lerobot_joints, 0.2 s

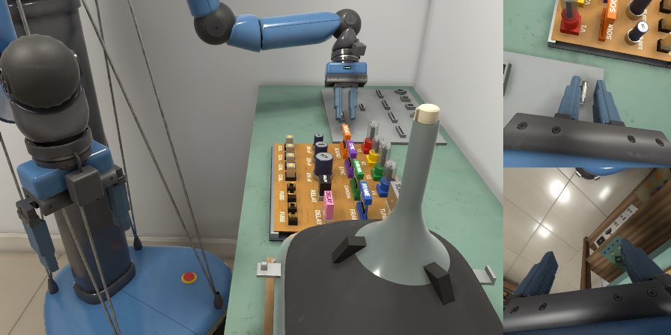R joints 17 -9 121 0 -113 -9, 357 -301 862, 0 0 -100, 14 99 0, 94. L joints 42 7 86 35 -100 82, 442 373 805, 29 -50 -81, -87 -49 0, 23. Torso joints 698. Base. Camera 782 -547 1221, -48 72 -51, 84 55 -2
{"right_j1.pos": 17.3, "right_j2.pos": -8.6, "right_j3.pos": 121.1, "right_j4.pos": 0.2, "right_j5.pos": -112.6, "right_j6.pos": -9.0, "right_grip.pos": 100, "left_j1.pos": 42.2, "left_j2.pos": 7.3, "left_j3.pos": 85.9, "left_j4.pos": 35.1, "left_j5.pos": -99.7, "left_j6.pos": 81.5, "left_grip.pos": 24, "t1.pos": 697.9, "forward.pos": 0.0, "left.pos": 0.0, "turn_left.pos": 0.0}

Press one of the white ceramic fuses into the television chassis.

{"right_j1.pos": 17.4, "right_j2.pos": -8.6, "right_j3.pos": 121.0, "right_j4.pos": 0.2, "right_j5.pos": -112.6, "right_j6.pos": -9.0, "right_grip.pos": 100, "left_j1.pos": 42.0, "left_j2.pos": 7.4, "left_j3.pos": 84.4, "left_j4.pos": 35.0, "left_j5.pos": -98.5, "left_j6.pos": 80.8, "left_grip.pos": 24, "t1.pos": 697.9, "forward.pos": 0.1, "left.pos": 0.0, "turn_left.pos": 0.0}
